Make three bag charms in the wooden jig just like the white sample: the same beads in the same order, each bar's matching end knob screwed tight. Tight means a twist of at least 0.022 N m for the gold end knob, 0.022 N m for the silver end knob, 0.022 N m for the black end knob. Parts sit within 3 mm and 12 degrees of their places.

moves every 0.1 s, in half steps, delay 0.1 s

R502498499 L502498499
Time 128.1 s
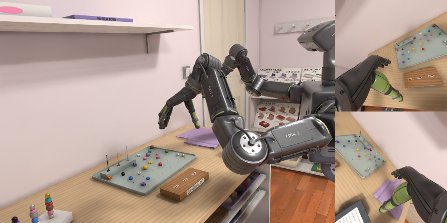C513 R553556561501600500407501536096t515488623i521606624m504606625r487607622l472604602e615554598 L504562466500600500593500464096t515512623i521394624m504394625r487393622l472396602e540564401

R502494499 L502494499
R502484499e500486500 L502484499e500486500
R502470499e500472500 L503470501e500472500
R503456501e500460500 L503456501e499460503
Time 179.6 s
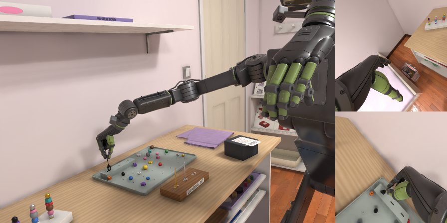C513 R426602512497600491404500528000t515538624i517553626m507543571r490541563l478539557e519545547 L549527365500600500586500552096t515512623i521394624m504394625r487393622l472396602e622529352

R509470499500494500500
R520472494502482499500
R533474493503468498500
R547480492505454497500
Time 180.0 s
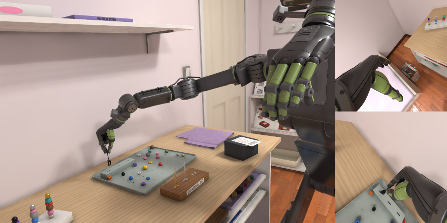C513 R429597511498600492402500519000t515538624i517553626m507543571r490541563l478539557e521543552 L549527364500600500586500552096t515512623i521394624m504394625r487393622l472396602e622529352

R556484491505446497500
R562488486505444497500
R567492486506442498500
R567494486504442500500
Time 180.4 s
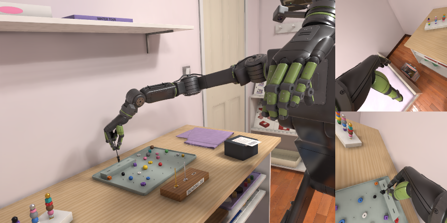C513 R441594509503600496402502480000t515538624i517553626m507543571r490541563l478539557e526540563 L549527365500600500586500552096t515512623i521394624m504394625r487393622l472396602e622529352

R567494486504444500500
R567494486504444500500
R567496486506442501500
R567496486506442501500
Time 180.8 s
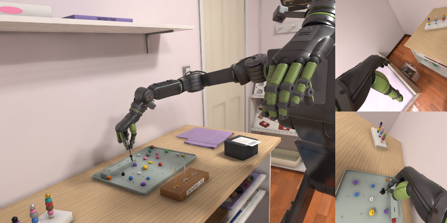C513 R455593507503600502419503442000t515538624i517553626m507543571r490541563l478539557e531538570 L549527365500600500586500552096t515512623i521394624m504394625r487393622l472396602e622529352

R569496485506442501500
R569496485506444501500
R570498486504444502500
R568498488504444502500
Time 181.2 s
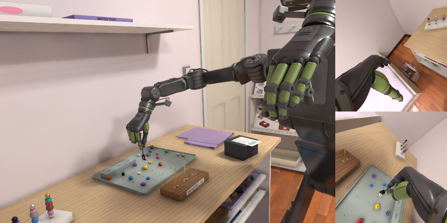C513 R469593504499600506450505414000t515538624i517553626m507543571r490541563l478539557e534536575 L549527365500600500586500552096t515512623i521394624m504394625r487393622l472396602e622529352

R568498488505444504500
R568498488503442505500
R568498488502442503500
R568498488500444504500e503490505
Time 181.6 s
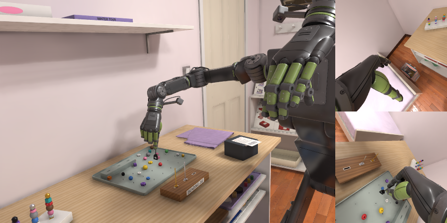C513 R483593502492599507490507401000t515538624i517553626m507543571r490541563l478539557e537534577 L549527365500600500586500552096t515512623i521394624m504394625r487393622l472396602e622529352

R568498488502444506500
R568498488502444506500
R568500488500444504500
R566500489499444506500
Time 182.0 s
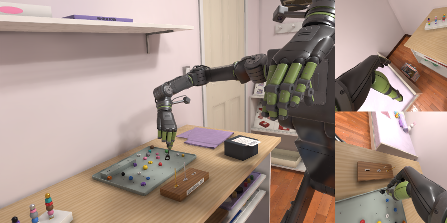C513 R497593499486599504531508405000t515538624i517553626m507543571r490541563l478539557e538533579 L549527365500600500586500552096t515512623i521394624m504394625r487393622l472396602e622529352

R566502489499444506500
R567504490499444506500
R565506490499444506500
R554508492498444504500
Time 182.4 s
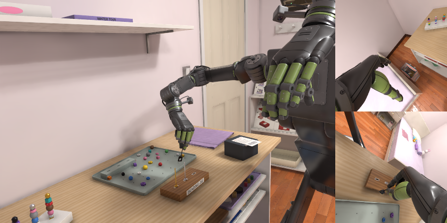C513 R511594497481598495566509426000t515538624i517553626m507543571r490541563l478539557e537534578 L549527365500600500586500552096t515512623i521394624m504394625r487393622l472396602e622529352

R543510494498446504500
R533510496498452504500
R522510498497462502500
R512508500497472502500
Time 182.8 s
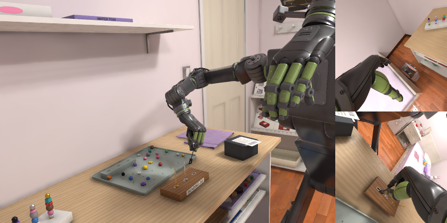C513 R519597495482597486589510456000t515538624i517553626m507543571r490541563l478539557e535537576 L549527364500600500586500552096t515512623i521394624m504394625r487393622l472396602e622529352

R506506501498484501500
R503502501500492500500
hold
hold
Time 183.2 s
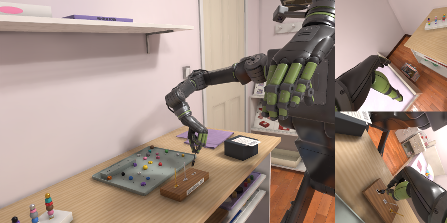C513 R520598495483597483593510466000t515538624i517553626m507543571r490541563l478539557e535538575 L549527365500600500586500552096t515512623i521394624m504394625r487393622l472396602e622529352

hold
hold
hold
hold
